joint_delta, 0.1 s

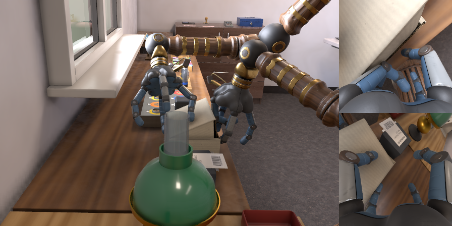R joints 17 34 -48 68 74 -92 6, 638 63 124, -34 68 -65, 92 40 -6, 132, tips 0 -75 179, 77 0 179, 0 76 179, -76 0 179. L joints -8 -3 -32 110 -11 -93 145, 488 -50 48, 29 -3 -96, 28 -95 11, 48, tips 0 35 178, -31 -1 110, -4 -33 177, -87 0 179. Torso joints 449. Base. Camera 367 917 494, 27 -89 -37, -95 -30 2

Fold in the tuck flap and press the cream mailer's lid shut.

R524479492540482500457505t500495500i500500500m500500500r498499500 L492483494514478509503502t500500500i506505505m504498502r500500500 B500500500
